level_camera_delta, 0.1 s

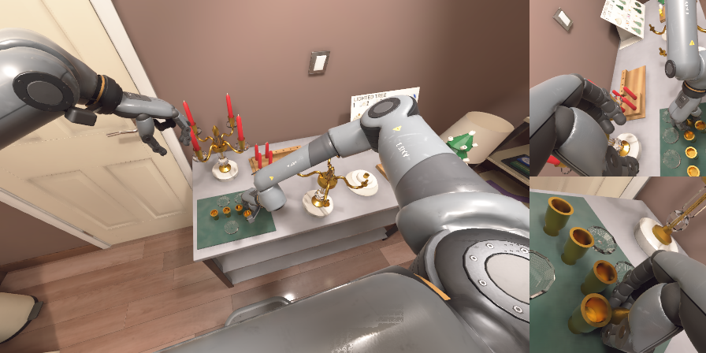R -59 658 375, -2 100 1, -65 -2 76, 18, tips 17 29 124, 25 62 124, 6 64 125, -13 40 65. L -223 279 336, 0 100 2, -71 1 -70, 39, tips 17 -19 124, 26 -75 125, 6 -75 125, -13 -40 67. Base. Head -16 50. Camera 689, 0 77 64, 100 0 0

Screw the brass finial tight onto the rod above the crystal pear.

R500500500500500500485t501512497i500495499m500493498r500500497 L500500500500500500501t500500500i500500500m500500500r500500500 B500500500 E500500
